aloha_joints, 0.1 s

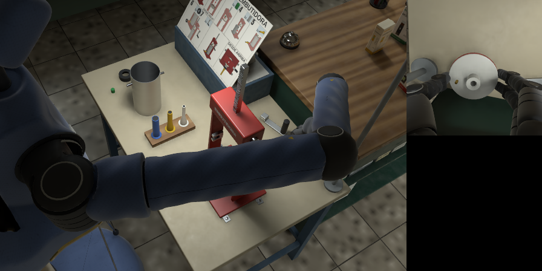R joints 98 29 -124 76 -62 14 43, 908 -272 64, 0 1 -100, -9 100 1, 94, tips 0 -61 177, 15 56 178, -15 55 178. Torso joints 698. Base. Camera 18 -720 1387, 37 44 -81, 81 -58 5
[1.704, 0.512, -2.160, 1.326, -1.078, 0.238, 0.751, 0.62, 0.000, -0.061, 0.177, 0.015, 0.056, 0.178, -0.015, 0.055, 0.178, 0.698, 0.000, 0.000, 0.000]

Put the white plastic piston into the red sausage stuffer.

[1.726, 0.588, -2.128, 1.437, -1.119, 0.193, 0.994, 0.52, 0.000, -0.027, 0.173, 0.015, 0.027, 0.174, -0.015, 0.026, 0.174, 0.692, 0.000, 0.000, 0.000]
